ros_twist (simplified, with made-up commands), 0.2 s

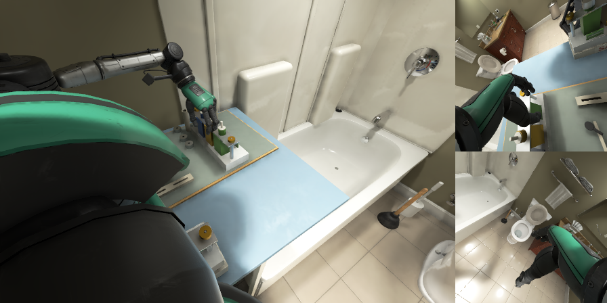R 423 -420 512, 0 0 -100, 100 0 0, 96, tips 15 -12 123, 21 106 124, 4 106 125, -13 107 122, -28 104 102. L 322 504 198, 0 0 -100, -24 97 0, 46, tips 15 -16 124, 24 -77 125, 7 -77 125, -10 -40 66, -21 -39 60. Base. Head 50 42. Camera 69 64 553, 46 57 -69, 76 -65 -3

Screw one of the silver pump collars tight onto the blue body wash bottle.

right_twist: {linear: {x: 0.000, y: 0.000, z: 0.000}, angular: {x: 0.00, y: 0.00, z: 0.00}}
right_gripper: {position: 0.096}
right_thumb: {thumb_x: 0.000, thumb_y: 0.000, thumb_z: 0.000}
right_index: {index_x: 0.000, index_y: 0.000, index_z: 0.000}
right_middle: {middle_x: 0.000, middle_y: 0.000, middle_z: 0.000}
right_ring: {ring_x: 0.000, ring_y: 0.000, ring_z: 0.000}
right_little: {little_x: 0.000, little_y: 0.000, little_z: 0.000}
left_twist: {linear: {x: -0.073, y: 0.063, z: -0.008}, angular: {x: 0.00, y: 0.00, z: 0.73}}
left_gripper: {position: 0.046}
left_thumb: {thumb_x: 0.000, thumb_y: 0.000, thumb_z: 0.000}
left_index: {index_x: 0.000, index_y: 0.000, index_z: 0.000}
left_middle: {middle_x: 0.000, middle_y: 0.000, middle_z: 0.000}
left_ring: {ring_x: 0.000, ring_y: 0.000, ring_z: 0.000}
left_little: {little_x: 0.000, little_y: 0.000, little_z: 0.000}
cmd_vel: {linear: {x: 0.000, y: 0.000}, angular: {z: 0.00}}
head: {pan: 0.00, tilt: 0.00}
